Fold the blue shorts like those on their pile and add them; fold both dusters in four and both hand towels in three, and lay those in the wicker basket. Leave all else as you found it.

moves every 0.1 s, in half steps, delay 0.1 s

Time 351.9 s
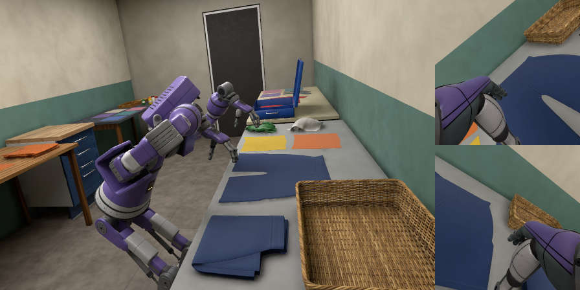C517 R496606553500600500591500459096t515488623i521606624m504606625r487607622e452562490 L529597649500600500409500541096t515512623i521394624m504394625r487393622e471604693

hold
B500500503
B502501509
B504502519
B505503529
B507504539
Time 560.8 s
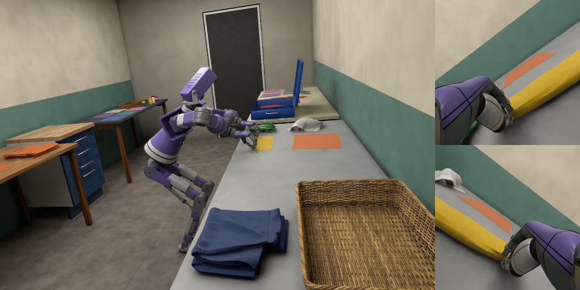C517 R540648717543590491588456482000t516543622i521558625m504559624r488555622e471582663 L552647778542590491412543518001t516457622i521442624m504441624r488444622e509623862

R504498500t499495501i499500500m500501501r500505500e496516494 L504498500t499506502i500499501m500498501r500495500
R504498500t499488502i500504500m500504501r500507500e496514494 L504498500t499511503i500496501m500496501r500493500
R504498500t499489502i500503500m500503500r500505500e496510494 L504498500t499512503i500495501
R505496498t499489501i500507500m500506500r500507500e497506497 L503496497t500510501i500493500m500495500r500494500
R504498500t500495500i500503500m500502500r500503500 L503498497t500503500i500498500m500499500r500498500
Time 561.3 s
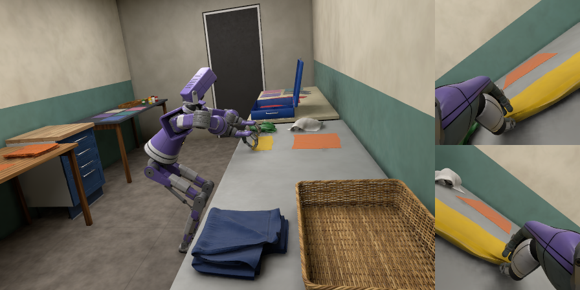C517 R542647717543590491588456482014t515533624i521561625m504562625r487562622e470585662 L553647778542590491412543518015t515468625i521438626m504437625r488438622e509623862

R505498498t500493500i500506500m500506500r500506500 L504498500t500506500i500495500m500495500r500494500
Rt500497500i500503500m500503500r500503500 L504498500t500502500i500498500m500498500r500498500
R505496498t500494500i500506500m500506500r500506500 L504498500t500507500i500493500m500493500r500493500
Rt500497500i500503500m500503500r500503500 L505498498t500502500i500498500m500498500r500499500
R504498500t500494500i500506500m500506500r500506500 L505498498t500507500i500494500m500494500r500494500
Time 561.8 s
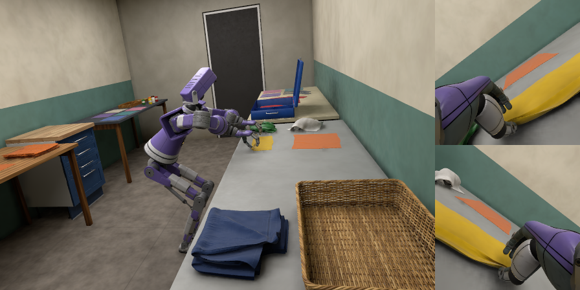C517 R543646716543590491588456482029t515525624i521569625m504569625r487569622e470586662 L555646777542590491412543518028t515475624i521431625m504431625r488431622e510623862

R504498500t500497500i500503500m500503500r500503500 L504498500t500502500i500499500m500499500r500498500
R504498500t500493500i500506500m500506500r500506500 L504498500t500507500i500493500m500493500r500493500
R503498499t500497500i500503500m500503500r500503500 Lt500502500i500498500m500498500r500498500
R497498501t500496500i500504500m500504500r500504500 L496498500t500505500i500495500m500495500r500495500
R490498502t500497500 L488498501t500502500i500499500m500499500r500499500
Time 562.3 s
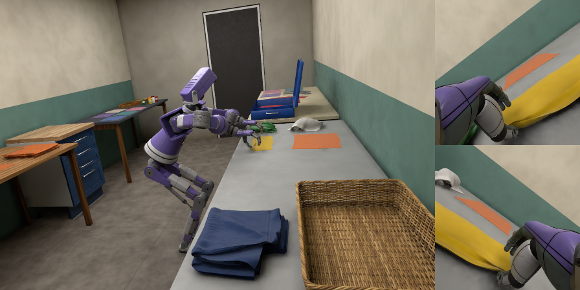C517 R544646716543590491588456482042t515518624i521575625m504576625r487576622e470585662 L555646777542590491412543518040t515481624i521425625m504425625r487425622e510622861

R476496504t500496500i500504500m500504500r500504500 L478496505t500505500i500495500m500495500r500495500e498494505
R469494506m500502500 L470494508t500502500i500498500m500498500r500498500e497492503
R473490505502500505500t500496500i500504500m500503500r500504500 L473490505500498504500t500505500i500495500m500495500r500495500
R485484504503502512500m500502500e492490498 L485486504504498511500t501502500i500498500m500499500r500498500
R497474503504504520500m500503500r500502500e492480498 L496474505504500520500t501504500i500497500m500497500r500497500
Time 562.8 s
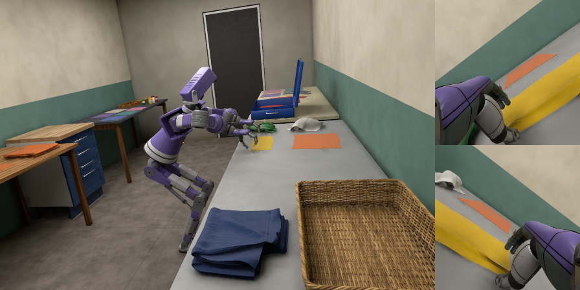C517 R538644717541591492589458481051t515514624i521580625m504580625r487581622e468584661 L549644778540591491411541517050t514486625i521420625m504420625r487420622e509621862

R504468502505504527500t500498500i500502500r500502500e496476505 L504466506506500525500
R505456504506504529500m500502500e497470507 L507456508506500529500t500503500i500498500m500497500r500498500
R506448505506506529500t500498500i500502500m500502500r500502500e499470506 L507450508506500529500i500498500r500498500
R506440505509506528500e503480508 L508442512505500527500i500498500m500498500r500498500
R506438507507504527500t500498500e509482513 L509438515505500527500t500502500i500498500r500498500
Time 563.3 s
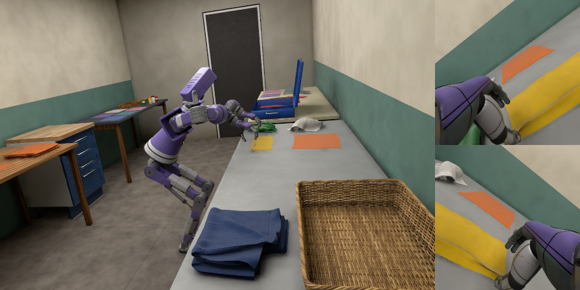C517 R538634718518598495595481475057t515511624i521583625m504583625r487584622e467578662 L550634780518598496404519519057t515489625i521417625m504417625r487417622e513613860

R506444507507504523500i500501500e512488512 L509442513505500522500t500501500
R506450505504504520500e516490514 L508450510504500520500
R504466502503502512500e511496509 L506468507503500512500
R501478503503500508500e506494507 L502478505501500507500
R499492502 L501490503
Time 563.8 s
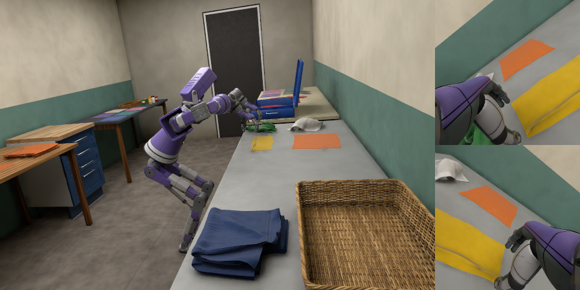C517 R538621720501600500596499472059t514509624i521584625m504584625r487584622e470575665 L551621783501600500402501519059t515490625i521416625m504416625r487415622e516604857

hold
hold
hold
R504500502500502500500 L501500503
R505500502500506500500 L502498505
R507500508500512500500 L502494510
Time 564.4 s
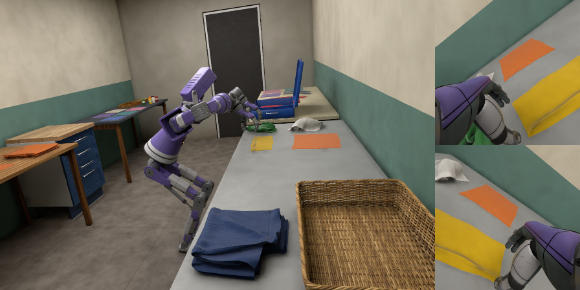C517 R539620720500600500596500471059t514509624i521584625m504584625r487584622e470575665 L551620784501600500402501519059t515490625i521416625m504416625r487415622e516603857

R510500511498516499500 L504490515
R515502516498522499500 L505488522
R519502520500526500500 L506486525
R520504523500530500500 L505486527
R519504522500530500500 L507484527
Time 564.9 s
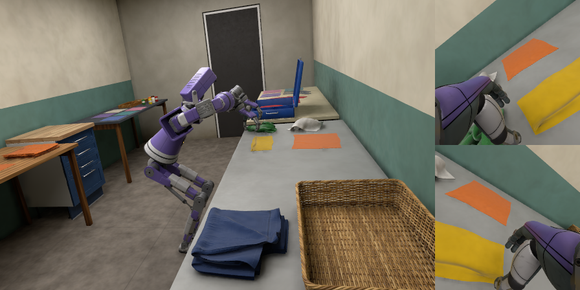C517 R542621724500600500589500454059t514509624i521584625m504584625r487584622e476573671 L552618789501600500402501519059t515490625i521416625m504416625r487415622e514602860

R517506521500530500500 L506484529
R518506519500530500500 L505486527
R519508520500530500500 L505488527501502503500
R517508521500530500500 L506486525
R517508521500530500500 L507486527500500500500
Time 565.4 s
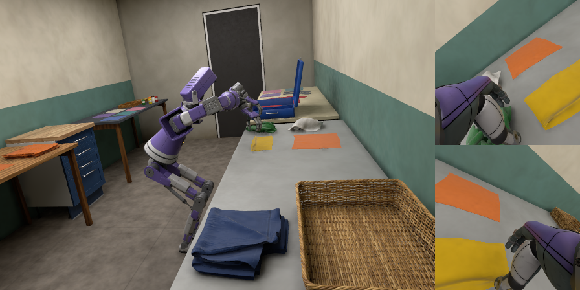C517 R547622729500600500572500431059t514509624i521584625m504584625r487584622e486571682 L554614796500600500402500520059t515490625i521416625m504416625r487415622e512601865

R516508518500530500500 L505488527
R516510518500530500500 L505490527
R516510518500528500500 L506490525
R516510518500528500500 L506490525
R514510517498530499500 L505490527
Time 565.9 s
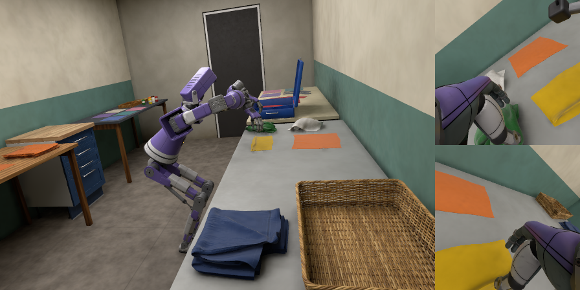C517 R551625734500600500551500414059t514509624i521584625m504584625r487584622e493572694 L555611803500600500402500520059t515490625i521416625m504416625r487415622e508600869

R512512517497530501500 L505490527
R514514517500530500500e519504546 L506490525e485488518
R515514516500530500500e515498549 L506492525e486490516
R512512517500530500500e512496550 L504492524
R513518519500530500500e515506553 L505492527
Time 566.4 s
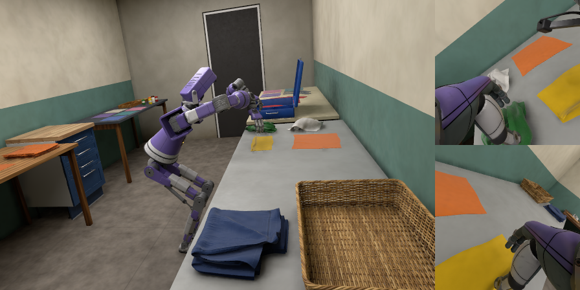C517 R555628739500600500525500403059t514509624i521584625m504584625r487584622e498573706 L557608810500600500402500520059t515490625i521416625m504416625r487415622e505598873

R514520517500530500500e517518550 L505490527
R514528517500530500500e520536547 L505492527
R514530517498530499500e519548544 L506492525
R510536516498530499500 L506494525
R508538512500528500500 L504494524
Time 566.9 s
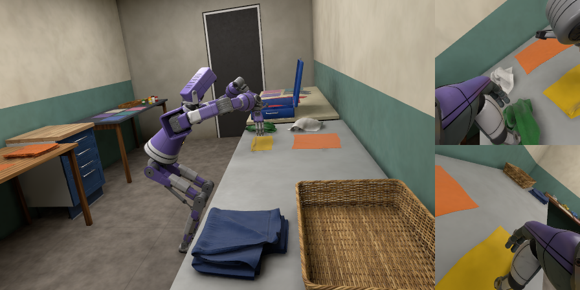C517 R559635744500600499494499400059t514509624i521584625m504584625r487584622e504582721 L558606817500600500402500520059t515490625i521416625m504416625r487415622e501598877

R506540507500522500500 L503496521
R503542503500516500500 L505500518
R502540501500510500500 L504500515
R501534498e503534497 L503500512
R500526500 L501500507
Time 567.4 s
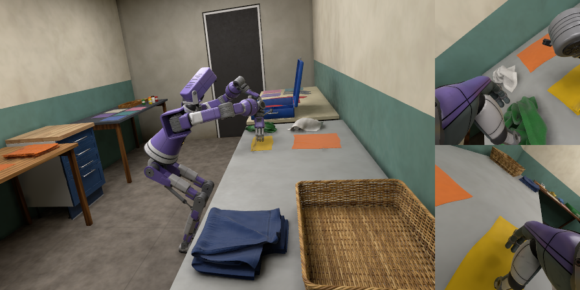C517 R560645745499600499481499402059t514509624i521584625m504584625r487584622e505589726 L559605822500600500402500520059t515490625i521416625m504416625r487415622e500598879

R500516500 L500500504
R500508500
hold
hold
hold
R500500500
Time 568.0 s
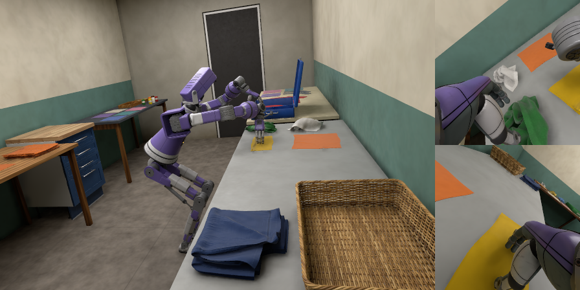C517 R559648745500600499481499402059t514509624i521584625m504584625r487584622e505593726 L559605823500600500402500520059t515490625i521416625m504416625r487415622e499598879

R500504500
R500506500
R500508500
R500506500
R500506500
R500508500
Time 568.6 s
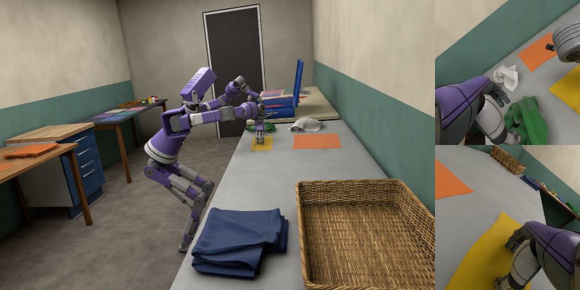C517 R559649745500600499481499402059t514509624i521584625m504584625r487584622e505593726 L559605823500600500402500520059t515490625i521416625m504416625r487415622e499598879

R500508500m500501500
R500510500
R500508500500500500500t501500501i500500501
Rm501501501
hold
R500508500i500501500m501501501
Rt501500500
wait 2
R500506500
hold
Rt501500500m500502500
R500508500m499502500
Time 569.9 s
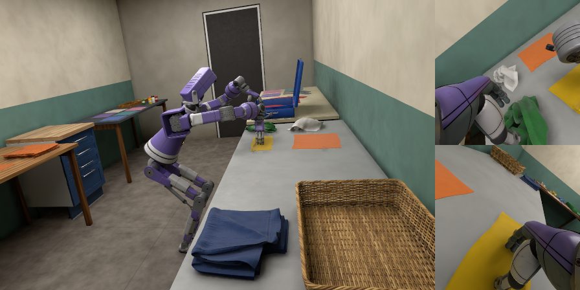C517 R559649745500600499481499402060t515509625i521584626m504584625r487584622e505594726 L559605823500600500402500520059t515490625i521416625m504416625r487415622e499598879

Rt501502500i500499500m499499500r500496500
Rt501509500i500495500m500497500r500495500
Rt501516499i500492500m500495500
R500506500t501518498i500490499m500494499r500497500
Rt501516497i500490499m500493499r500495500
Rt500507499i500492499m500493500r500493500
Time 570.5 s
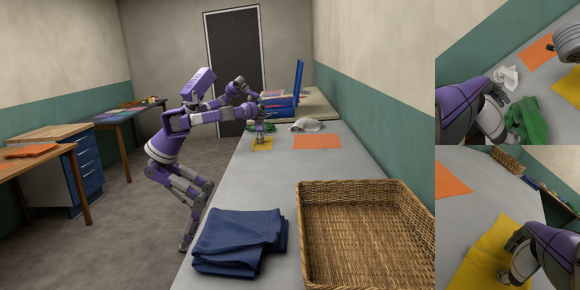C517 R559650745500600499481499402039t516524623i521577625m504579625r487579622e505594726 L559605823500600500402500520059t515490625i521416625m504416625r487415622e499598879

R500506500t500501500i500496500m500496500
Rt499494501i500501500m500500501r500499500
Rt499489502i500504501m500503501r500504500
Rt499488502i500505501m500504501r500506500
Rt500489501i500506501m500504501
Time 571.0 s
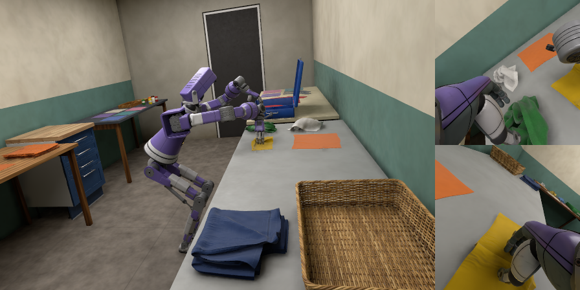C517 R559650745500600499481499402036t515523624i521574625m504575625r487575622e505594726 L559605823500600500402500520059t515490625i521416625m504416625r487415622e499598879

R500508500t500491500i500505500m500504500
Rt500492500
Ri500504500
Rt500503500i500499500m500499500r500494500
Rt501511499i500495500m500497500
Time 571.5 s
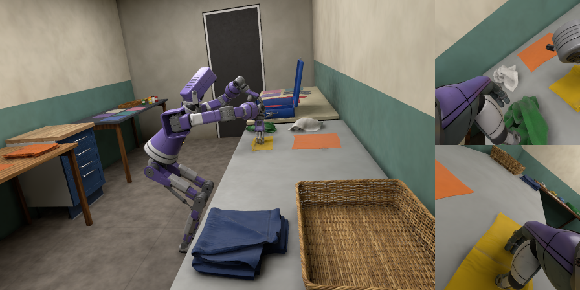C517 R559650745500600499481499402050t515514624i521578625m504579625r487579622e505594726 L559605823500600500402500520059t515490625i521416625m504416625r487415622e499598879

Rt501518498i500491499m500495499
Rt501519497i500490499m500495499
R499506502t501514498i500491499m500495500r500497500
Rt501507499m500496500r500496500
R501506503t500504499i500494499m500495500r500495500
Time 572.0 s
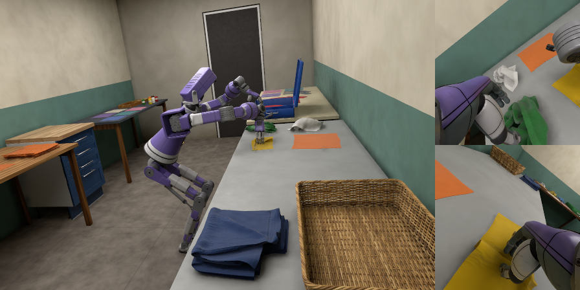C517 R559650745500600499481499402022t516534622i521569624m504572624r487572622e505594726 L559605823500600500402500520059t515490625i521416625m504416625r487415622e499598879

Rt500501500i500496500r500495500
R499508502t500498501i500498500r500496500
Rt500496502i500500501m500500501r500497500
Rt500496502
Rt499494502i500502501r500502500
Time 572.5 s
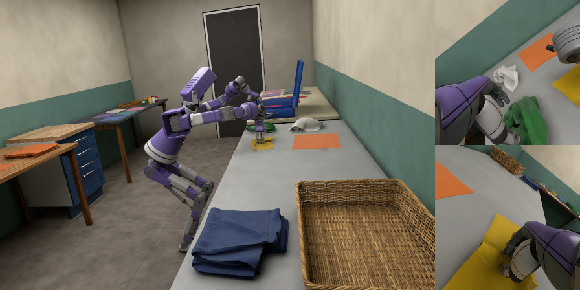C517 R559650745500600499481499402019t516533622i521566624m504568624r487565622e505594726 L559605823500600500402500520059t515490625i521416625m504416625r487415622e499598879

R499508502m500501501r500501500
Rt500501500i500500501m500499500r500499500
Rt500506499i500497500m500498500
R499508502t501512496i500493498m500496499r500498500
Rt501513496i500492498m500496499r500498500
R499506502m500496499r500498500
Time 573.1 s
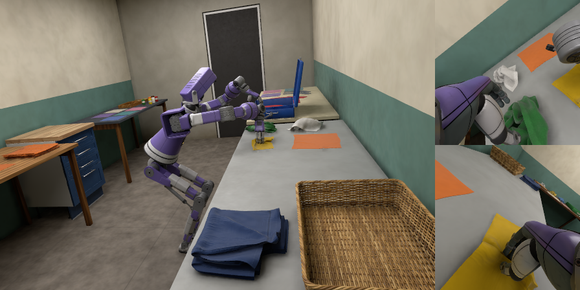C517 R559650745500600499481499402010t516539621i521563624m504566624r487564622e505594726 L559605823500600500402500520059t515490625i521416625m504416625r487415622e499598879

hold
R500506500t500504499i500497499m500498500r500498500
Rt500504499i500496499m500498500
Rt500505499r500498500
R501508503
Ri500495499m500498500
Rt500506498m500497500r500499500
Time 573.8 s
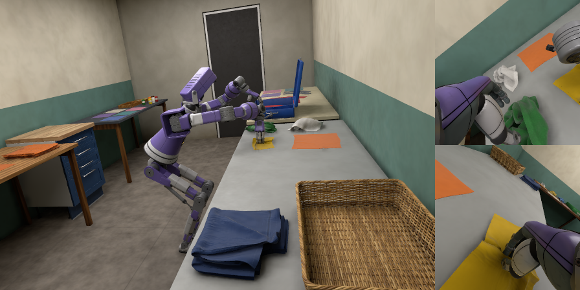C517 R559650745500600499481499402003t516543621i521560624m504563624r487561622e505594726 L559605823500600500402500520059t515490625i521416625m504416625r487415622e499598879

hold
Ri499494499r500498500
R499508502
Rt500507498
R499508502i500494498m500497499
Rr500499500
R499506502t501508497i500493498m500496499
Rr500498500
R500508500
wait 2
R501504503
R499498502
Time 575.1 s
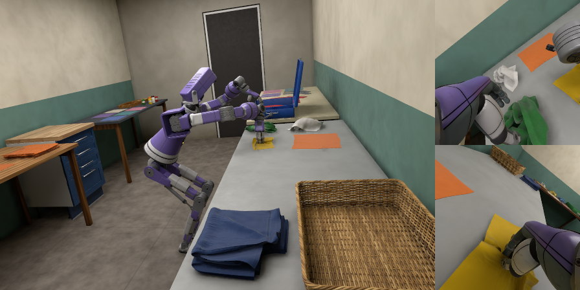C517 R559650745500600499481499402001t516543622i521559624m504560624r487557622e505594726 L559605823500600500402500520059t515490625i521416625m504416625r487415622e499598879

R500486500
R500474500502498501500t500509497
R500462500
R500454500m501497499
R500448500500498500500i500492498r500499499e495464502
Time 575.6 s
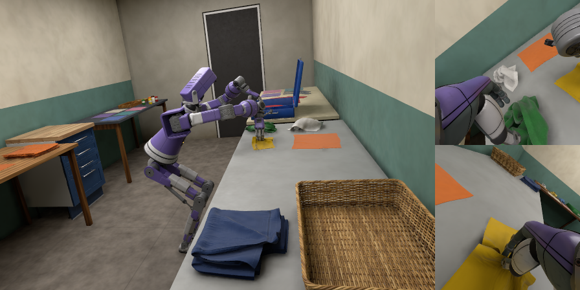C517 R559642745500600500482500402000t517544622i521559625m504559624r487557622e505590725 L559605823500600500402500520059t515490625i521416625m504416625r487415622e499598879

R500448500e490456502
R500448500501496498500e493456501
R500446500502494501500t500510496i499492497m500497499r500499500e489460499
R501444498502492501500e489460499
R500444496500488500500
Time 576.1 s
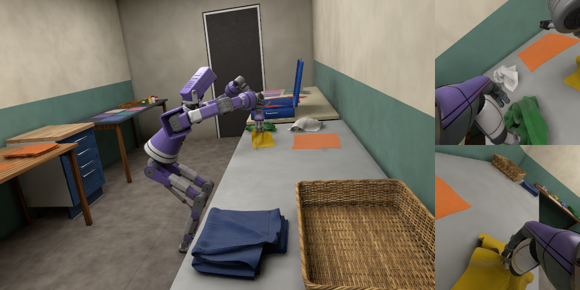C517 R559628745500600501487501401000t517544622i521558625m504559624r487555621e503579726 L559606823500600500402500520059t515490625i521416625m504416625r487415622e499598879

R502442492500486500500m500497499
R502440492500486500500
R504444491500486500500
R504446491500486500500
R503454488500486500500
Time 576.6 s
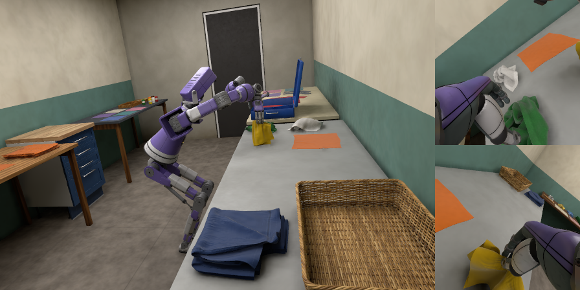C517 R560613743500600501499500400000t517544622i521558625m504558624r487555621e500570724 L559605823500600500402500520059t515490625i521416625m504416625r487415622e499598879

R503460488500484500500
R503468488499482497500
R503472488497480497500
R502474486497480497500
R502476486497480497500
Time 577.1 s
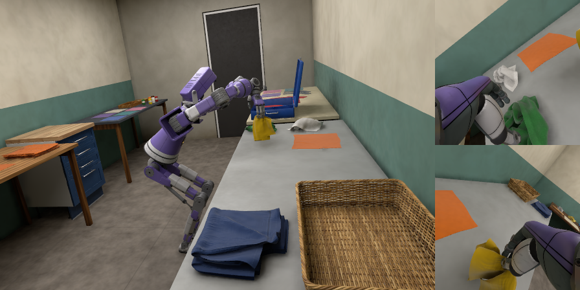C517 R561605740501600499514499401000t517544622i521558625m504558624r487555621e498565720 L559605823500600500402500520059t515490625i521416625m504416625r487415622e499598879

R503476484497480497500
R503476484496478498500
R502476481496478498500
R503478479495480496500
R503480479497480497500
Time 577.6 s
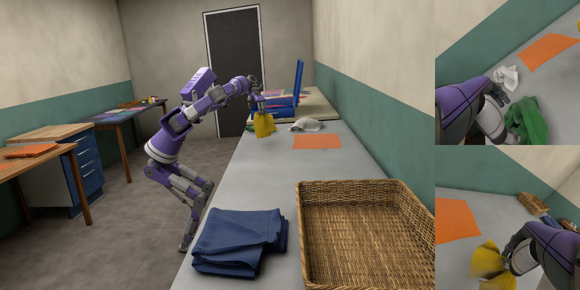C517 R562599735504600497533496406000t517544622i521558625m504558624r487555621e494561713 L559605823500600500402500520059t515490625i521416625m504416625r487415622e499598879

R504478477497478497500
R505478476497478497500e485496465
R505480476497480497500e487500466
R503482475497480497500
R504480473497478497500
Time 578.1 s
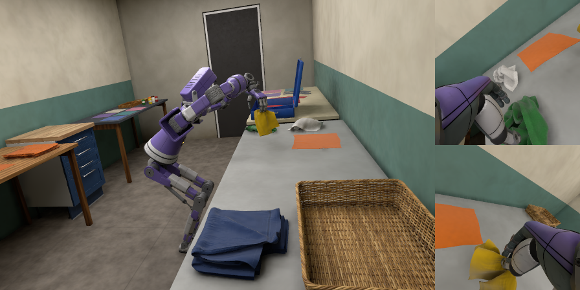C517 R563593729508600495550492414000t517544622i521558625m504558624r487555621e491559704 L559605823500600500402500520059t515490625i521416625m504416625r487415622e499598879

R503482470497478497500
R504482471495480496500
R505484469495480496500
R503484469497478497500
R504486467497478497500
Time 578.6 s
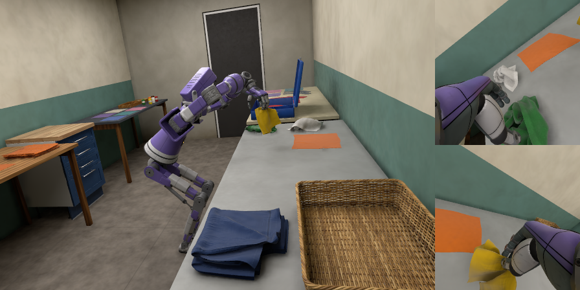C517 R564588720513599493567487427000t517544622i521558625m504558624r487555621e485558693 L559605823500600500402500520059t515490625i521416625m504416625r487415622e499598879

R504486467497480497500e484512462
R505488465497480497500e488522459
R506488463497480497500e489530457
R505488460497478497500e490530460
R505490460497478497500
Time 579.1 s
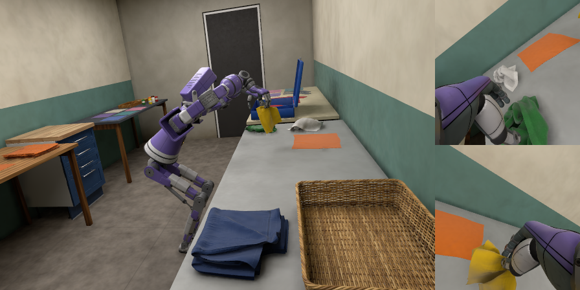C517 R566585712516598493578483440000t517544622i521558625m504558624r487555621e482562684 L559605823500600500402500520059t515490625i521416625m504416625r487415622e499598879

R505490460497478497500
R506490459495480496500e482518468
R504492458495480496500e486528467
R505494456497480497500e486528469
R506496454497480497500
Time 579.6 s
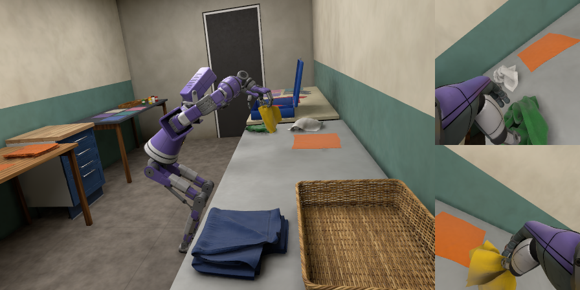C517 R567583701521598493588478457000t517544622i521558625m504558624r487555621e478568675 L559605823500600500402500520059t515490625i521416625m504416625r487415622e499598879

R507496457497478497500
R506496454497478497500
R505498456497480497500
R505498460496484498500
R505500469496486498500
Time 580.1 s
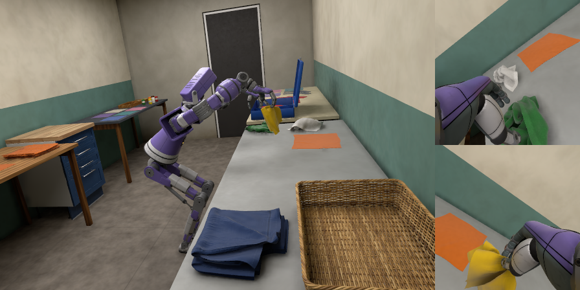C517 R569582690524597495593475475000t517544622i521558625m504558624r487555621e473573668 L559605823500600500402500520059t515490625i521416625m504416625r487415622e499598879

R503500479499490497500
R501500487
R501500494500498500500
hold
R500500500
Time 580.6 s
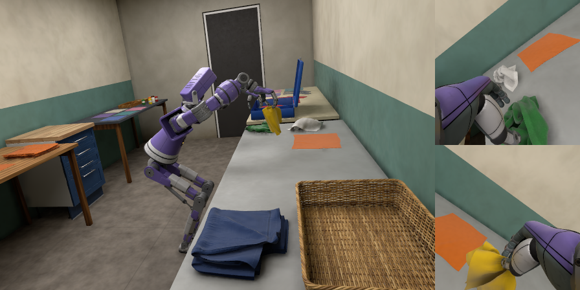C517 R570582685525597495595474481000t517544622i521558625m504558624r487555621e471575666 L559605823500600500402500520059t515490625i521416625m504416625r487415622e499598879

hold
hold
hold
hold
hold
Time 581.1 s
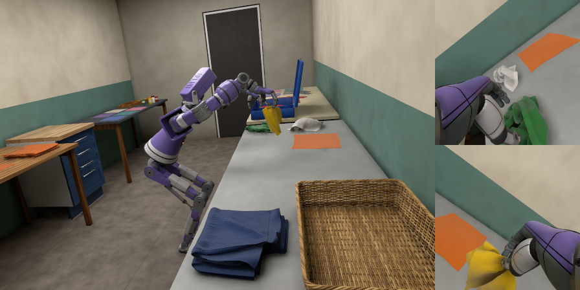C517 R570582685525597495595474481000t517544622i521558625m504558624r487555621e471575666 L559605823500600500402500520059t515490625i521416625m504416625r487415622e499598879

hold
hold
hold
hold
hold
R502500505
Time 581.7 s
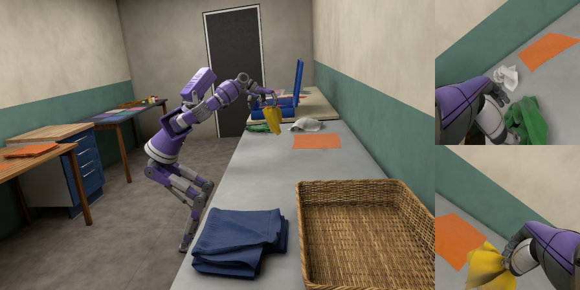C517 R570582685525597495595474481000t517544622i521558625m504558624r487555621e471575666 L559605823500600500402500520059t515490625i521416625m504416625r487415622e499598879

R505500513
R508500526
R511500538
R514502551499500502500
R516502560
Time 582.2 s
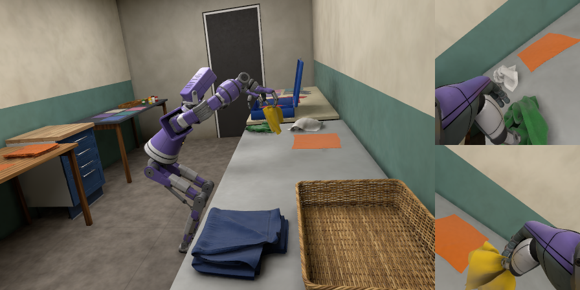C517 R571582690525597495595474481000t517544622i521558625m504558624r487555621e474574668 L559605823500600500402500520059t515490625i521416625m504416625r487415622e499598879

R519502564
R519504564502500501500
R516506560501500503500
R516506560
R517506558
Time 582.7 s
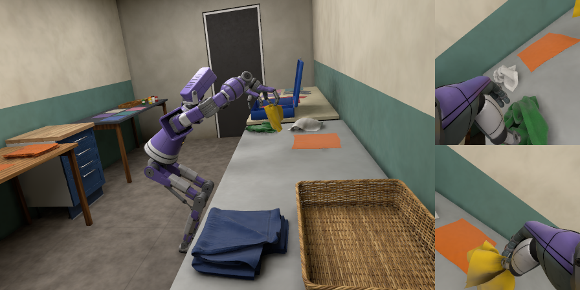C517 R575583707524597495595476481000t517544622i521558625m504558624r487555621e481572677 L559605823500600500402500520059t515490625i521416625m504416625r487415622e499598879

R516506556
R515508553501500503500
R513508552
R514510551
R513510548
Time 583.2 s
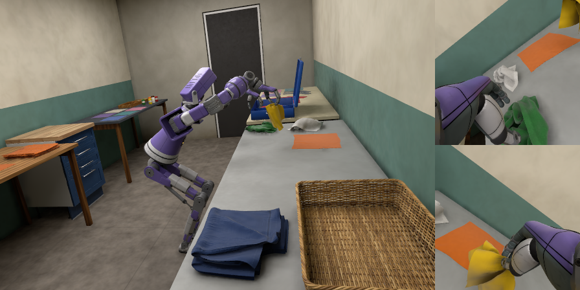C517 R579585721522597496595477480000t517544622i521558625m504558624r487555621e488570686 L559605823500600500402500520059t515490625i521416625m504416625r487415622e499598879

R512512545
R511512543501500503500
R511512543
R510512540
R509514537
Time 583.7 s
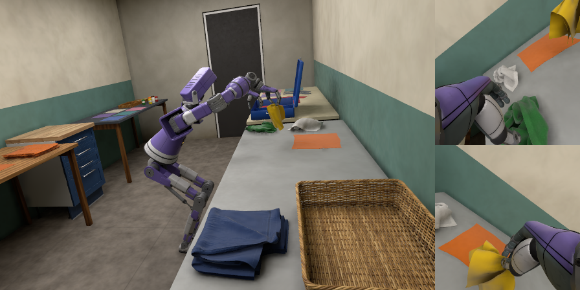C517 R583588734521598496596479480000t517544622i521558625m504558624r487555621e493570696 L559605823500600500402500520059t515490625i521416625m504416625r487415622e499598879

R509514533500500500500
R507514532
R506516529501500503500
R505516527
R506516525
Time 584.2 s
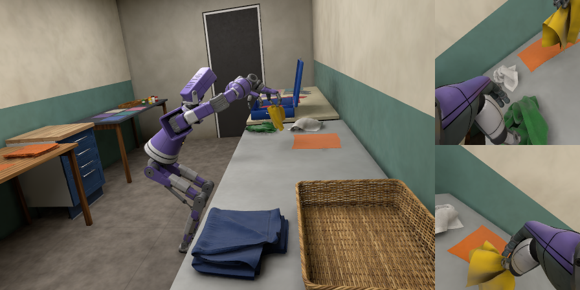C517 R584591742520598496596480480000t517544622i521558625m504558624r487555621e496571701 L559605823500600500402500520059t515490625i521416625m504416625r487415622e499598879

R507516523
R506518520499500502500
R504518520
R503518517
R503518512502500501500
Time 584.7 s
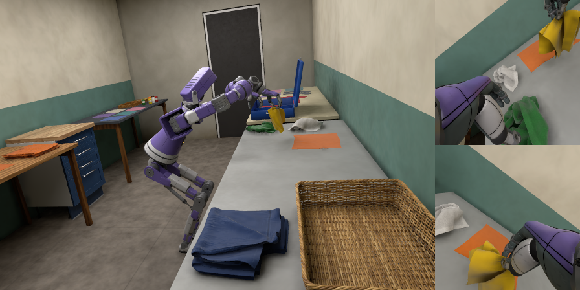C517 R586596748519598496596481480000t517544622i521558625m504558624r487555621e498573706 L559605823500600500402500520059t515490625i521416625m504416625r487415622e499598879

R502520510501500503500
R501520507
R501520507
R500522504
R499524502
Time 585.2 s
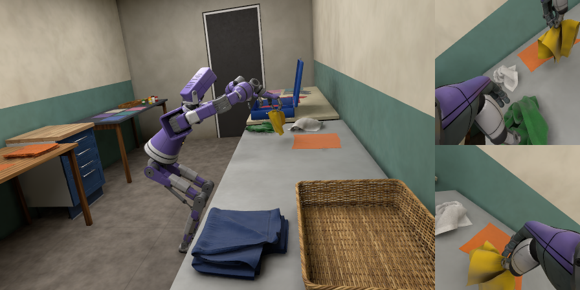C517 R586601751517598496596482480000t517544622i521558625m504558624r487555621e499575707 L559605823500600500402500520059t515490625i521416625m504416625r487415622e499598879

R496528498
R494534499501500498500
R489542499499500497500
R487544499499500497500
R486542498499500497500
